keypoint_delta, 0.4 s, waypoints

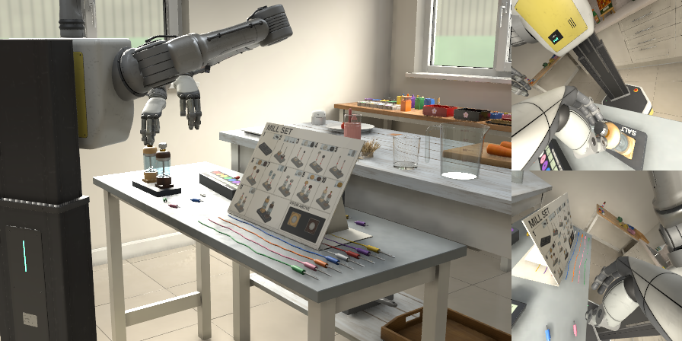R -195 267 1885, 0 100 0, 25 0 -97, 38, tips 14 23 134, 25 78 135, 7 78 135, -11 43 71. L -372 360 2139, -1 100 1, 9 -1 100, 30, tips 15 -27 134, 26 -74 135, 6 -74 135, -11 -44 68. Base. Camera 529, 0 22 98, 100 0 0

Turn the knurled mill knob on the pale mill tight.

R499500500499500504501500495t500499500i500500500r500501500 L498499501468501496531500501t500499500i500500500m500500500r500501502 B500500500
